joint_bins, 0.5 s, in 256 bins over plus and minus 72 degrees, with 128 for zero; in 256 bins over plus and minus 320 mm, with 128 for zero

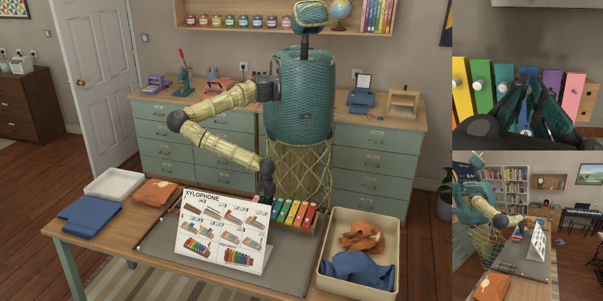R joints 83 57 67 127 70 70 -71, 519 -215 105, 1 1 -100, -57 -82 -1, 9. Torso joints 785. Base. Camera 2045 -275 1266, -87 -7 -48, -6 100 -5

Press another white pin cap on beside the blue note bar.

128 128 128 128 128 128 128 44 128 128 128 128
